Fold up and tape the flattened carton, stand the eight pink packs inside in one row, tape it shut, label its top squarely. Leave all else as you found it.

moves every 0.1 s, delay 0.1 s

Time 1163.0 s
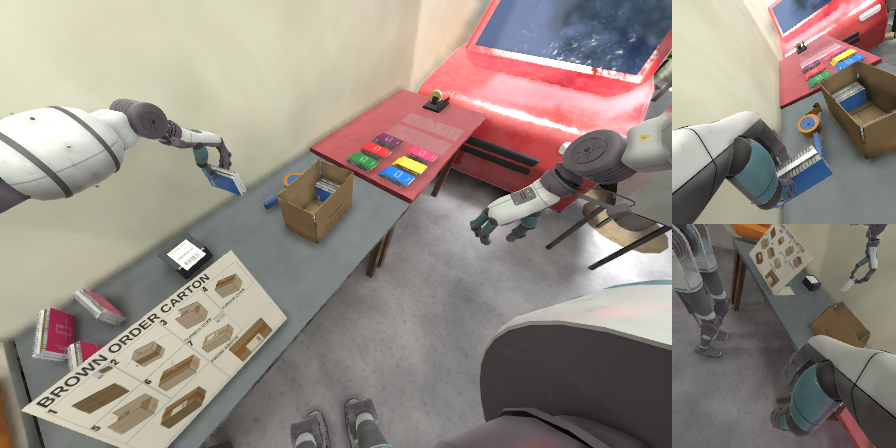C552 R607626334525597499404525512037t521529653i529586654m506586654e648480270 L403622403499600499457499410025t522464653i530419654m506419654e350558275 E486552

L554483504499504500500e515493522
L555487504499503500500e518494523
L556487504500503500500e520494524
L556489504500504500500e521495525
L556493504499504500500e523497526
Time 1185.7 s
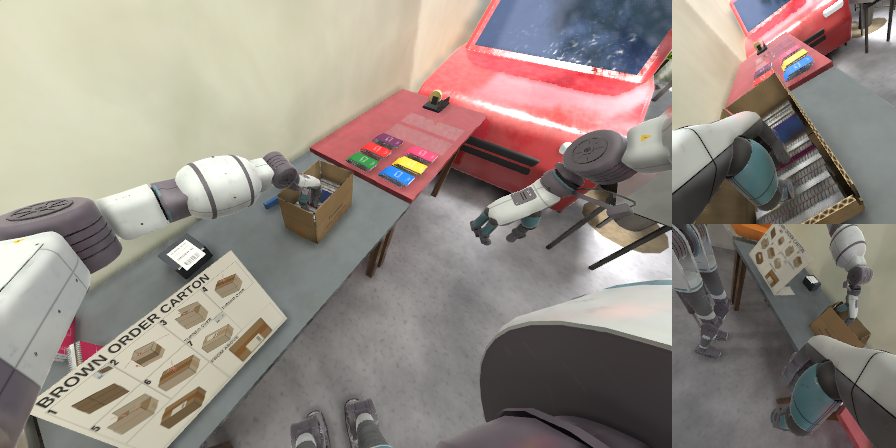C552 R607626334525597499404525512037t521529653i529586654m506586654e648480269 L474664400495600494448492415028t522465652i530417654m506416654e384579302 E486552

hold
hold
L500492500
L500483500t500501500i500499500m500499500
L500474500t500502501e494484502
L500469500
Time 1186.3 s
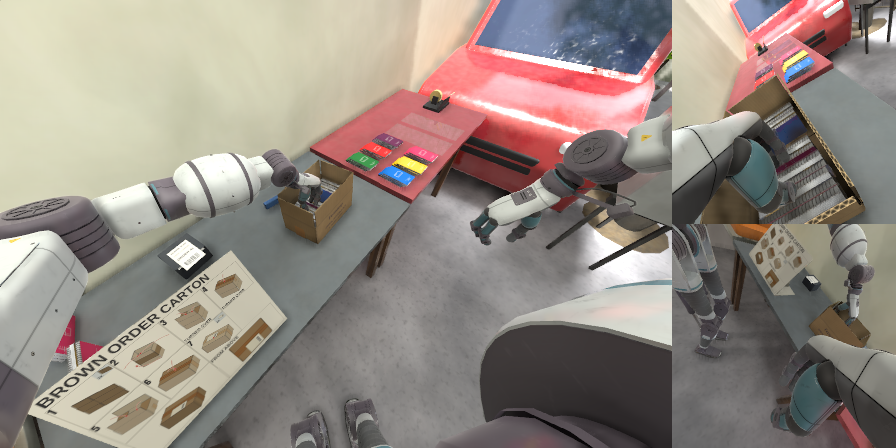C552 R607626334525597499404525512037t521529653i529586654m506586654e648480269 L474659400495600494448492415033t522468652i530415654m506415654e383576302 E486552

L500461500t499502501m500499501
L500455500
L500453500i500499500e494475503
L501456500e495475503
L501471501
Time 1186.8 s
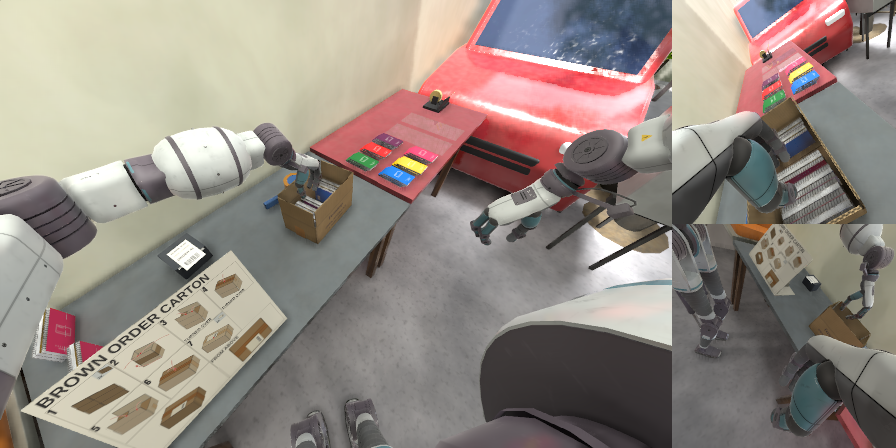C552 R607626334525597499404525512037t521529653i529586654m506586654e648480269 L474640400495600495448493415037t521470653i530414654m506413655e379567303 E486552

hold
L500501500
hold
L496500498t500502500i499499500m500498500
L480502487500502500500t500505500i499495500m500495500
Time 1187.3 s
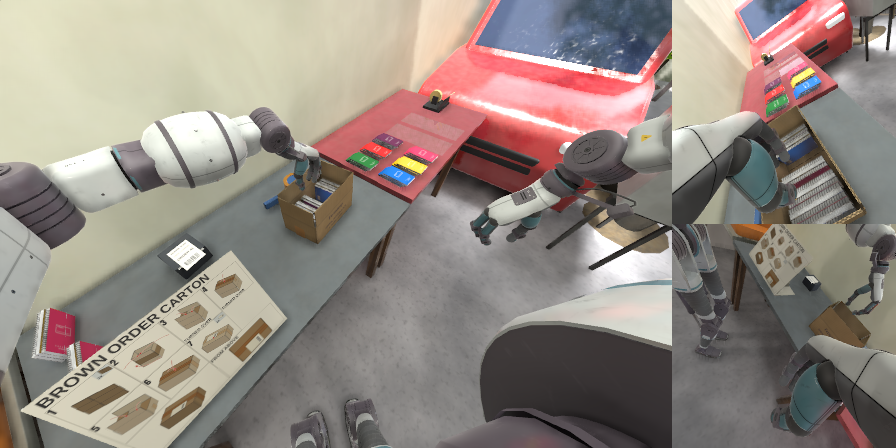C552 R607626333525597499404525512037t521529653i529586654m506586654e648480269 L474633400495600494448492415037t521471653i530413654m506413655e379563303 E486552

L463503476500503499500t500507500i500494500m500494500
L452503470500503499500t500505500i500495500e459498464
L450504469500503499500e460496462
L451504469500503499500e462497461
L452505469500503500500e465498459
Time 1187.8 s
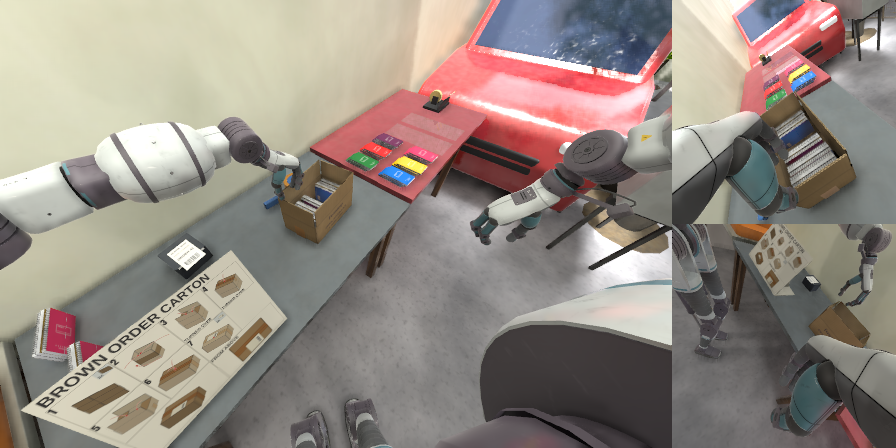C552 R607626334525597499404525512037t521529653i529586654m506586654e648480269 L456634389495600495444493418049t521477653i530407654m506407655e363563290 E486552

L453504470500503500500e468497459
L453503471500503499500e470495458
L452506469499503499500
L451504470499503500500
L452502470500504500500
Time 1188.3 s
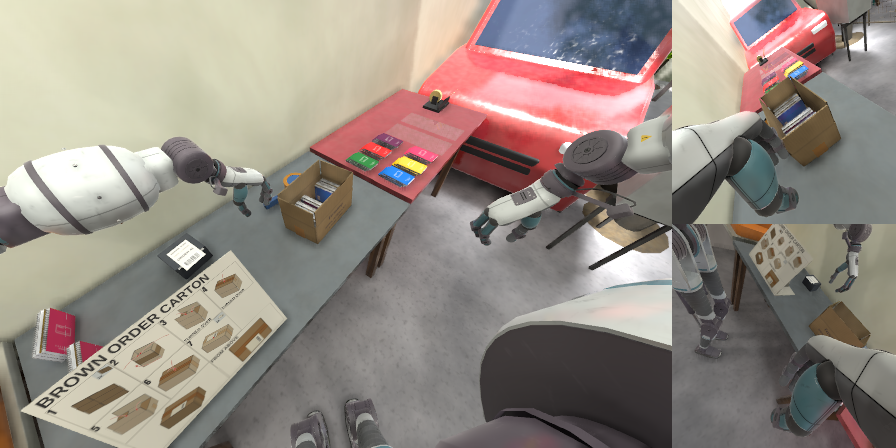C552 R607626333525597499404525512037t521529653i529586654m506586654e648481269 L431637373496600496439495421049t521477653i530407654m506407655e346562267 E486552

L453504470500504499500
L453505470499503499500e482493457
L452504470499503500500e484491458
L452503470500503500500e486492458
L452506469500503500500e488494458
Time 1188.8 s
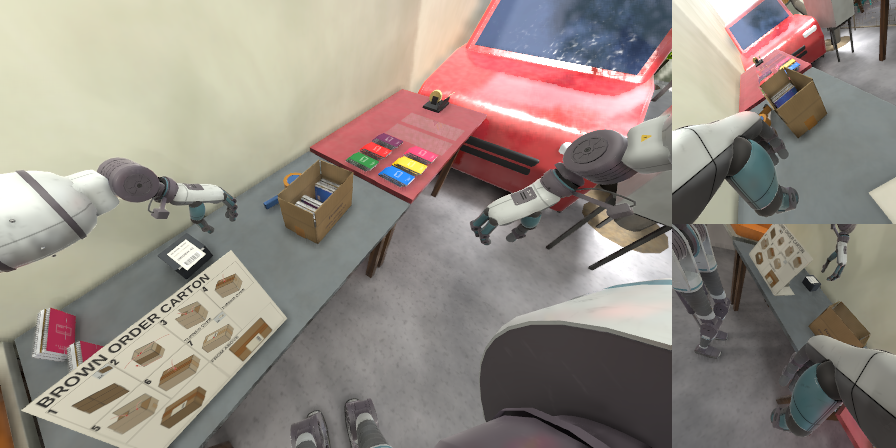C552 R607626334525597499404525512037t521529653i529586654m506586654e648480269 L406638358496600497434495425049t521477653i530407654m506407655e335559244 E486552

L452504470500503499500e490494460
L452503470499503499500e492493461
L453505470499503500500e494494463
L452503471500503500500e495492464
L453505470500503500500
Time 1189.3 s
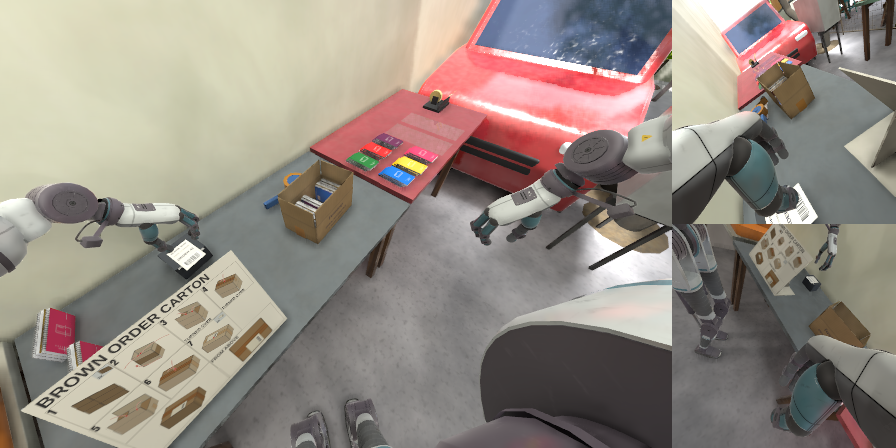C552 R607626334525597499404525512037t521529653i529586654m506586654e648480269 L381640342497600498430496429049t521477653i530407654m506407655e330555222 E486552

L452504470500503500500
L452503471500503500500
L452504470499503499500
L453504470499503499500
L452504470500503500500
